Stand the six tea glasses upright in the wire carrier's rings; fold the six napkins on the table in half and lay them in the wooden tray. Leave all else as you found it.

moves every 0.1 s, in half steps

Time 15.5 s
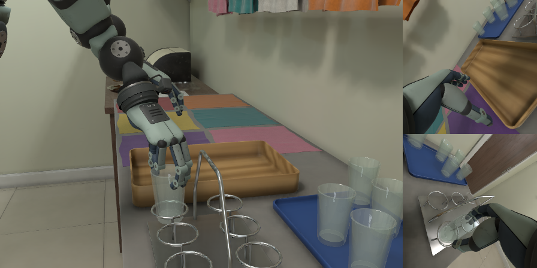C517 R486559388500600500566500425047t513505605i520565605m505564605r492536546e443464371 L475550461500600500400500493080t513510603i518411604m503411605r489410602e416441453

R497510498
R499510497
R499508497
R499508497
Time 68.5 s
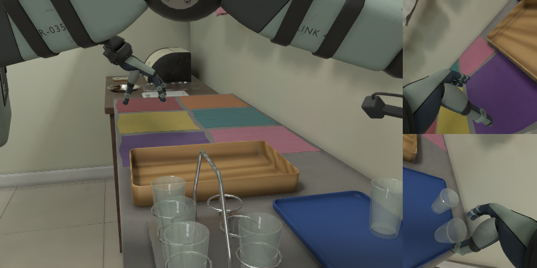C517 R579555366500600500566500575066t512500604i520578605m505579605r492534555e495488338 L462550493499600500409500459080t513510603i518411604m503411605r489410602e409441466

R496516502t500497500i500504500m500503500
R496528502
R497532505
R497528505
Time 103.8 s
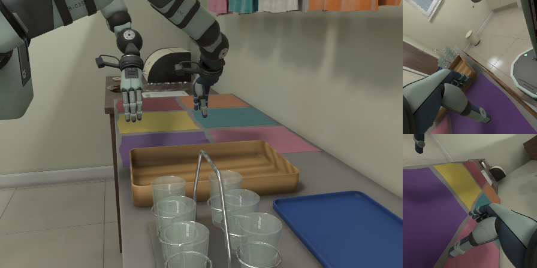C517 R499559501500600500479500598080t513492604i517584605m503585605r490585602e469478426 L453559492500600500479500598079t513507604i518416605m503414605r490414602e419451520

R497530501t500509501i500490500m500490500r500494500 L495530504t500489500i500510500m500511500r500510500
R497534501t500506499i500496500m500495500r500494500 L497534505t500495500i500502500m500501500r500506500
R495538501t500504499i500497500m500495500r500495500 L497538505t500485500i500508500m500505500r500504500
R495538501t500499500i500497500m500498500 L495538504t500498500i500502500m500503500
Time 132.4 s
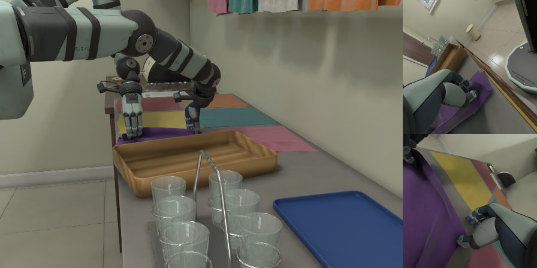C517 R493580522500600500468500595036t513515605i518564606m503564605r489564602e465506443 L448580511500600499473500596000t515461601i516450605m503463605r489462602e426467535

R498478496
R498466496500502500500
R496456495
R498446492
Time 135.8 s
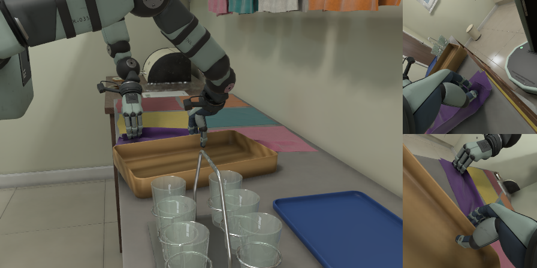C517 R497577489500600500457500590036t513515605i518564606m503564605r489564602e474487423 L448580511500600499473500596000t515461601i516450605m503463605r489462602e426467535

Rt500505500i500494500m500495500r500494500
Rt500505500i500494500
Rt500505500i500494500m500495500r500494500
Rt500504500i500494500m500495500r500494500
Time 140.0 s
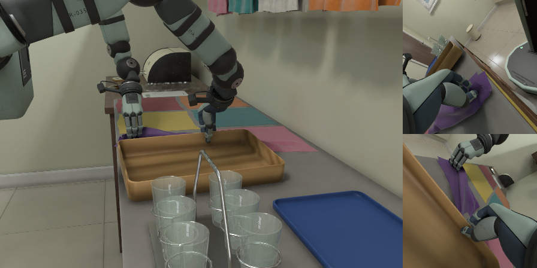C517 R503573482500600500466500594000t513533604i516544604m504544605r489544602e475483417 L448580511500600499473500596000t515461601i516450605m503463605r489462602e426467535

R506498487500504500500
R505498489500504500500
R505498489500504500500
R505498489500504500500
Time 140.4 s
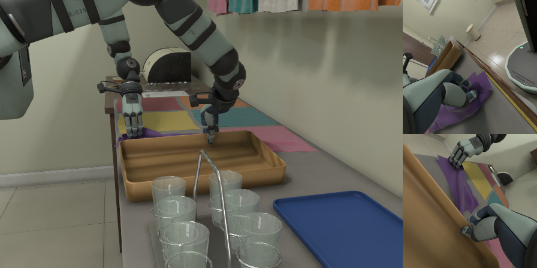C517 R504573480500600500468500595000t513533604i516544604m504544605r489543602e476483416 L449580511500600499473500596000t515461601i516450605m503463605r489462602e426467535

R506498487500504500500
R506496487
R503496490500502500500
hold
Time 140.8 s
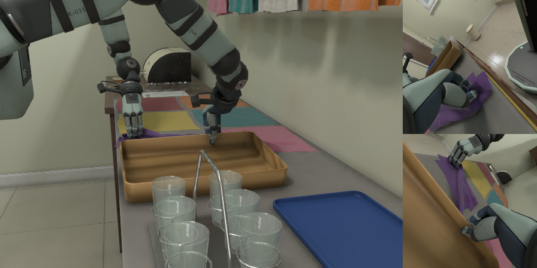C517 R505573478500600500470500595000t513534604i516544604m504544605r489543602e476483415 L449580511500600499473500596000t515461601i516450605m503463605r489461603e426467535

hold
R499498497
Rt503528485i501484492r500497499
R500498496
R502498492498502499500
R505498491
R505498491
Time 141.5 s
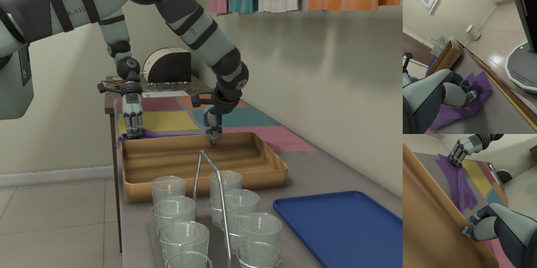C517 R506573478500600500470500596000t513534604i516544605m504544605r489543602e476483415 L449580511500600499473500596000t515461601i516450605m503463605r489461603e426467535

R505498489500502500500
R505498489
R506498490501502498500
R506498490
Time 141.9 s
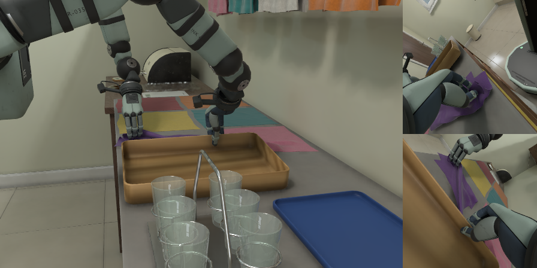C517 R507573476500600500471500596000t513534604i516545605m504544605r489543602e476483413 L449580511500600499473501596000t515461601i516450605m503463605r489460603e426467535

R506498487500502500500
R506498487
R507500488
R507500488498502499500
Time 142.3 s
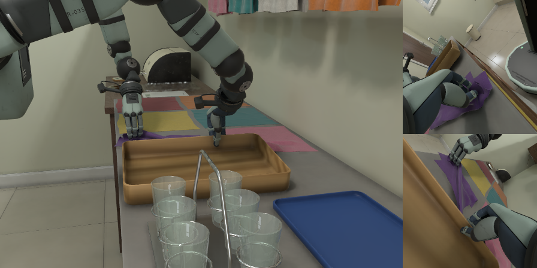C517 R508573475500600500472500596000t513534604i516545605m504544605r489543602e477483412 L449580511500600499473501596000t515461601i516450605m503462605r489460603e426467535

R507498488
R507496488t502527486
R507498488501502498500
R509498489
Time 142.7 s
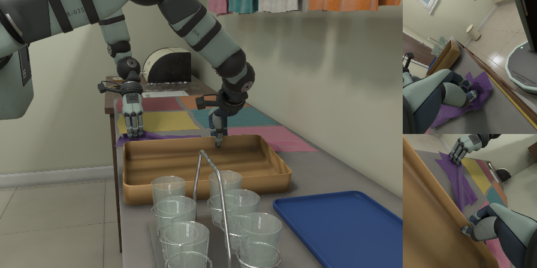C517 R509573473500600500472500596000t514534604i516545605m504545605r489543602e477483412 L449580511500600499473501596000t515461601i516450605m503462606r489459604e426467535

R507498488 Lr502507496
R505498491498502499500
hold
hold
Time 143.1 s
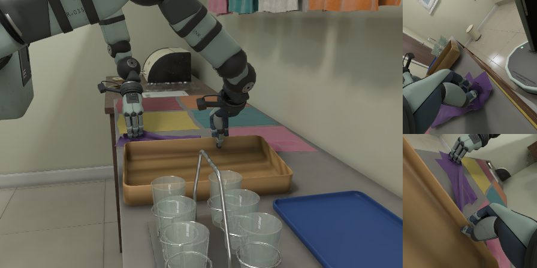C517 R510573472500600500473500596000t514534604i516545605m504545605r489543602e477483411 L449580511500600499473501596000t515461601i516450605m503462606r490461602e426467535

Lr501504498
Rt501526486r501496498
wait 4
R503496495
R504494493503500499500 L493500503
R504490493 L492502505
R504490493504500500500 L492502505
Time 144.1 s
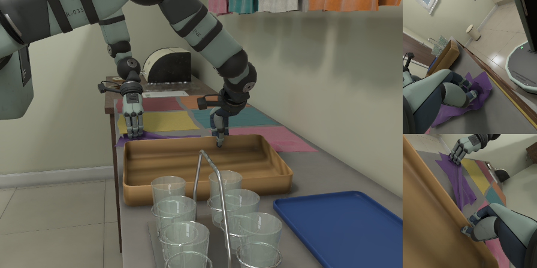C517 R510573472500600501472499596000t514534604i516545605m504545605r489543602e477483411 L449580511500600499474501596000t515461601i516450605m503461606r490461602e426467535

R504488493 L490502505502498501500
R503488490505502499500
R498488496 L496498502
R497490498504498500500 L496498502
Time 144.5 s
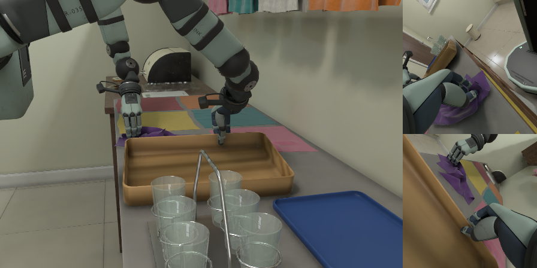C517 R510571471500600505473495596000t513534604i516545605m504544605r489543602e477482408 L448580512500600500473500596000t515461601i516449605m503463605r490465600e425467536

R497488498504498500500 L496500502
R498488496506500501500t500526486i500483492r500498499 L496500502
R498488496
R498490496504500500500 L496500502
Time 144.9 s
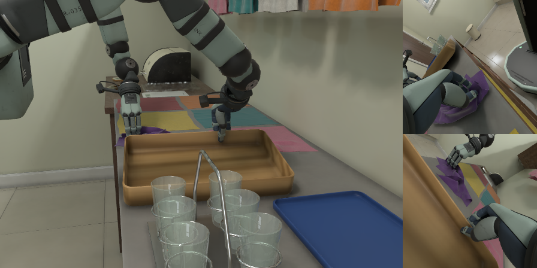C517 R510569471499600508472492596000t513534604i517545605m504544605r489543602e477482406 L447580513500600500473500596000t515461601i516449605m503463605r491465600e425467536

R498488496504498500500 L496500502
R499488495504498500500 L496500502502500501500
R499488495504500500500
R499490495504500500500 L496498502
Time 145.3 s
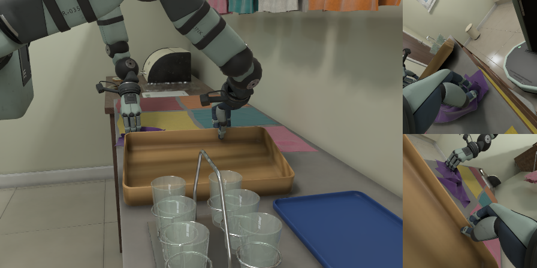C517 R511567470498599512472488595000t513534604i517545605m504544605r489543602e478482404 L447581514499600501473499596000t515461601i516449605m503463605r491465600e425467536

R498490496504498500500
L497500501
hold
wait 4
R497498501
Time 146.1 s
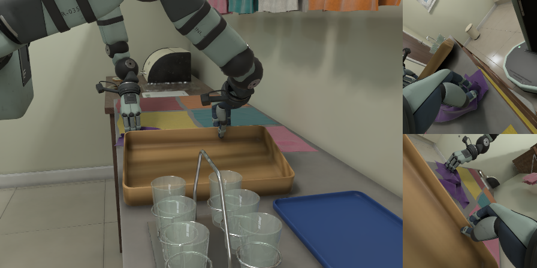C517 R511566470498599513471487595000t513534604i517545605m504544605r489543602e478482403 L447581514499600501473499596000t515461601i516449605m503463605r491465600e425467536

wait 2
R498496499
hold
R498498499
R498502499498500499500
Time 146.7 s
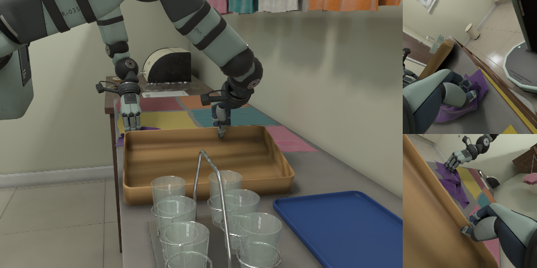C517 R510566470498599513471487595000t513534604i517545605m504544605r489543602e478482403 L447581514499600501473499596000t515461601i516449605m503463605r491465600e425467536

R500506500
R500508500496500500500
R501510498494498499500
R501510498
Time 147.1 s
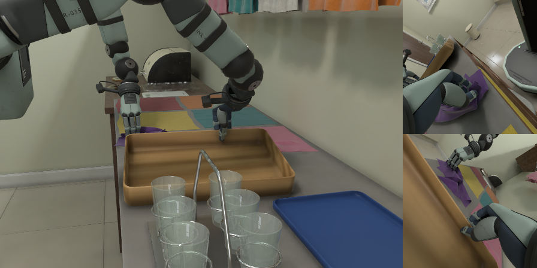C517 R511568471498599511471489595000t513534604i517545605m504544605r489543602e478483405 L447581514499600501473499596000t515461601i516449605m503463605r491465600e425467536

R498510499496498500500
R498508499496498500500
R501508498496500500500
R501508498497500498500
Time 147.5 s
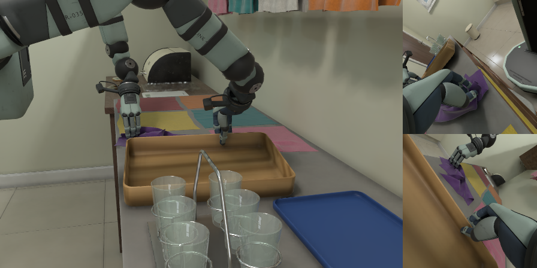C517 R512571470498600507470493595000t513534604i517545605m504544605r489542601e478484407 L447581514499600501473499596000t515461601i516449605m503463605r491465600e425467536

R500508500497498498500
R500510500496498500500
R500510500496500500500m500493496r501500500
R498508499497500498500
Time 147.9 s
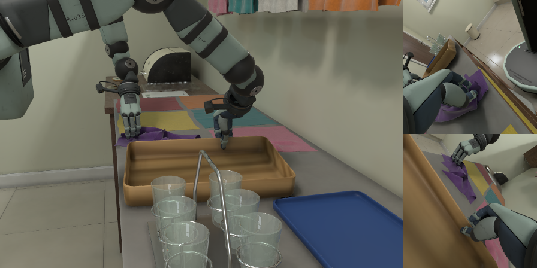C517 R512573471499600504469496595000t513534604i517545605m503544605r489542601e478486409 L447581514499600501473499596000t515461601i516449605m503463605r491465600e425467536

R498508499497498498500
R498508499
R498510499497500498500m501494497r500499500
R497510498
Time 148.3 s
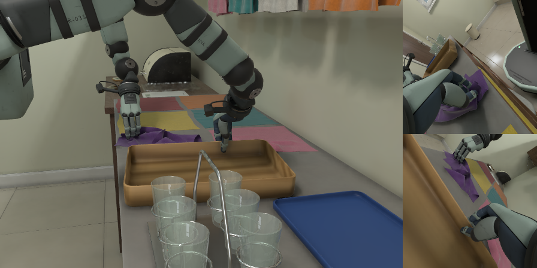C517 R512576471500600502469498595000t513534604i517545605m503544605r490543602e478487410 L447581514499600501473499596000t515461601i516449605m503463605r491465600e425467536

R497508498497500501500
R498508499497500501500
R498504499
hold
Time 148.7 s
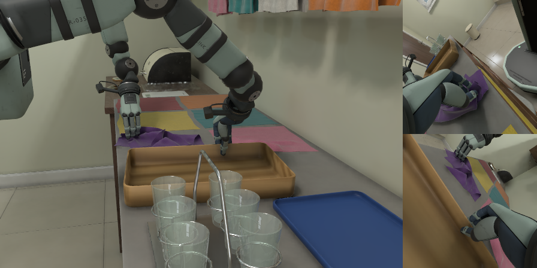C517 R512577471500600500469500595000t513534604i517545605m504544605r490542602e479488411 L447581514499600501473499596000t515461601i516449605m503463605r491465600e425467536

hold
Rt499520491i499486494m500495498
Rt500507497i500495498m500498499
Rt500499500i501500500m500501500r500501500
Ri502501500
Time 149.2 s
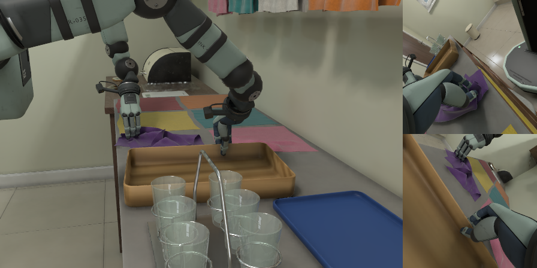C517 R512577471500600500469500595001t513532604i516547605m503545605r490543602e479488411 L447581514499600501473499596000t515461601i516449605m503463605r491465600e425467536

Ri501501500m500501500r500502500
Rt500500499m500501500
Rt500498500i501503500m500503500r500503500
Rt500493500i500507500m500507500r500507500
Rt499490500i500511499m500510500r500512500
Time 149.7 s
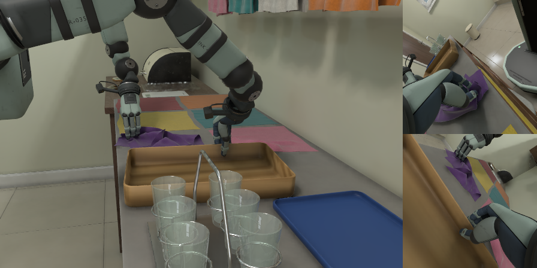C517 R512577471500600500469500595007t513530604i517550605m503549605r490547602e479488411 L447581514499600501473499596000t515461601i516449605m503463605r491465600e425467536

Rt499488500i500511500m500512500r500514500
Rt499488500i500511500m500512500
Rt500490500i500508500m500510500r500510500
Rr500507500
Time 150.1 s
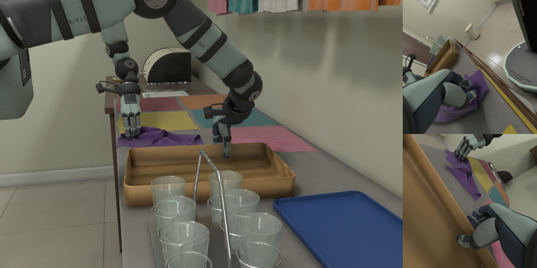C517 R512577471500600500469500595037t512515604i517564605m503564605r490563602e479488411 L447581514499600501473499596000t515461601i516449605m503463605r491465600e425467536

hold
hold
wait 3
R498490499
R498478499
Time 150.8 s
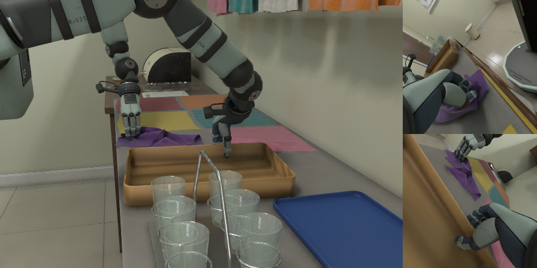C517 R512577471500600500469500595040t513513604i517566605m503566605r490566602e478488411 L447581514499600501473499596000t515461601i516449605m503463605r491465600e425467536

R498466499500502500500
R497456498500504500500
R493446503500508500500
R487444511500514500500
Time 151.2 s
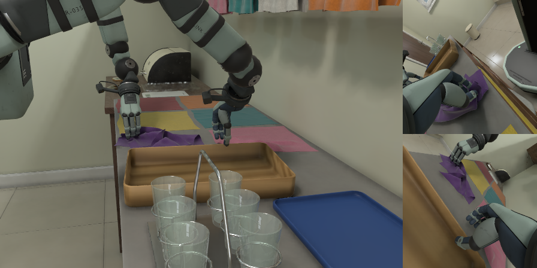C517 R512570471500600500471500596040t513513604i517566605m503566605r490566602e476481410 L447581514499600501473499596000t515461601i516449605m503463605r491465600e425467536

R478458521500522500500e482460499
R469478532500530500500e482466506
R467492536500534500500e483472513
R465496538501534498500e481476519
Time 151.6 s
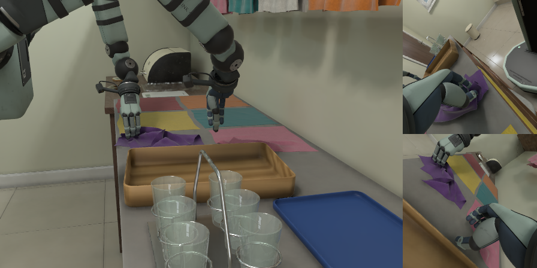C517 R506562477500600500492500600040t513513604i517566605m503566605r490566602e472472411 L447581514499600501473499596000t515461601i516449605m503463605r491465600e425467536

R465496538501534498500
R467496536500534500500
R465496535500532500500
R467498536501532498500
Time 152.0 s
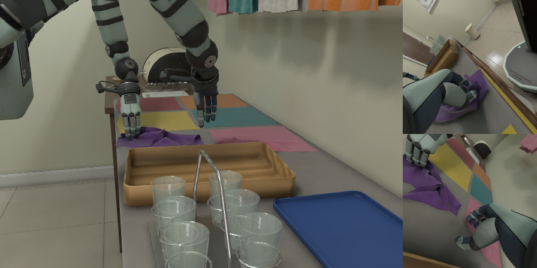C517 R500562484500600500514500599040t513513604i517566605m503566605r490566602e467467416 L447581514499600501473499596000t515461601i516449605m503463605r491465600e425467536

R467498536501534498500
R467500536500534500500
R470504533500534500500
R476510532500534500500
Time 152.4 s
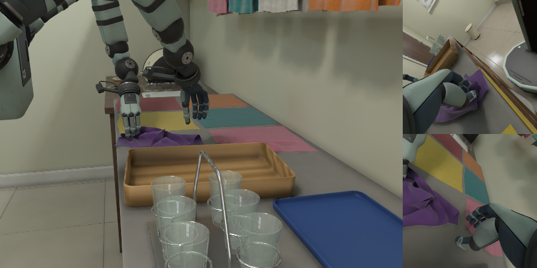C517 R492562493500600500541500591040t513513604i517566605m503566605r490566602e462465424 L447581514499600501473499596000t515461601i516449605m503463605r491465600e425467536

R480514530500534500500
R481518528501532498500
R483516525501528498500e494520534
R483512520500524500500e506524520
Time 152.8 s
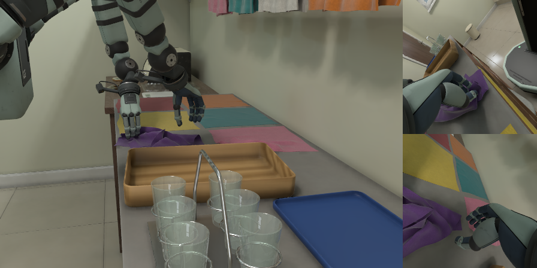C517 R488566500500600500562500579040t513513604i517566605m503566605r490566602e458467433 L447581514499600500473499596000t515461601i516449605m503463605r491465600e425467536

R489508514500518500500e508522514
R493506508500514500500e504518512
R496504502
R496500500
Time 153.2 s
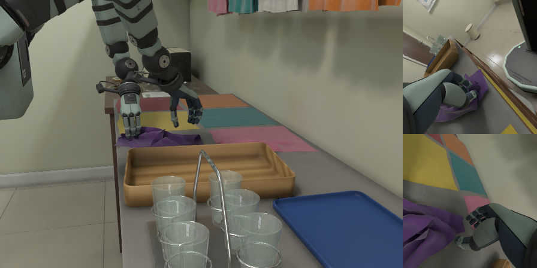C517 R487568502500600500570500572040t513513604i517566605m503566605r490566602e459470435 L447581514499600501473499596000t515461601i516449605m503463605r491465600e425467536

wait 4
R499498497
hold
hold
R499506497t500501500r500498500
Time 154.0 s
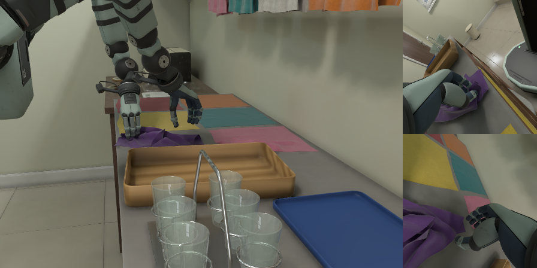C517 R487568502500600500570500572040t513513604i517566605m503566605r490566602e459470435 L447581514499600501473499596000t515461601i516449605m503463605r491465600e425467536

R501514498500498500500t500508500i500496500m500498500e518520494
R501524498500496500500t500502500i500499500m500499500r500499500e527530491
R500528496500494500500t500505500i500497500m500498500e524530496
R499530497503494499500t500498500i501500500
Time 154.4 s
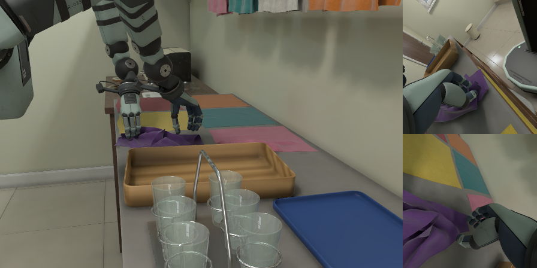C517 R487573502500600500567500574034t513517604i517563605m503564605r490564602e463475434 L447581514499600501473499596000t515461601i516449605m503463605r491465600e425467536

R498530499503494499500
R499524497500494500500
R499516497
R499510497
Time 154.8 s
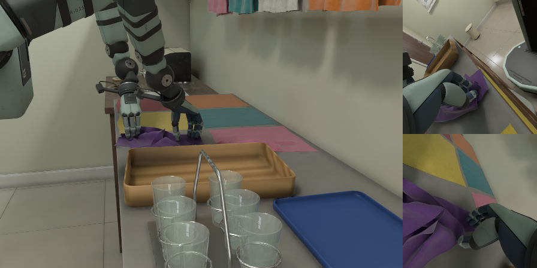C517 R487578502500600500565500576036t512515604i518563605m503564605r490565602e465479434 L447581514499600501473499596000t515461601i516449605m503463605r491465600e425467536

R498502499
hold
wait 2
R499500497
hold
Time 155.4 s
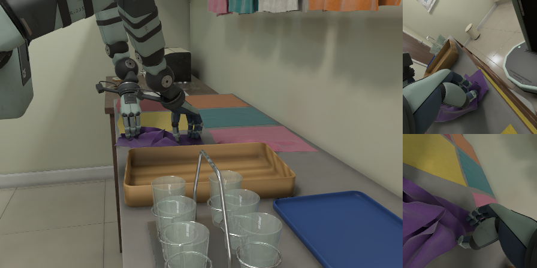C517 R487579502500600500565500576036t512515604i518563605m503564605r490565602e465479435 L447581514499600501473499596000t515461601i516449605m503463605r491465600e425467536

R499502497
hold
R498502499
hold
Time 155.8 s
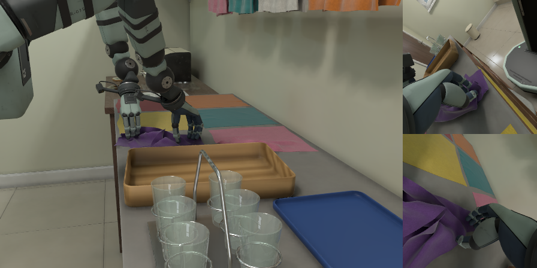C517 R487579503500600500565500576036t512515604i518563605m503564605r490565602e465479435 L447581514499600501473499596000t515461601i516449605m503463605r491465600e425467536

R498502496
hold
R499502497
hold
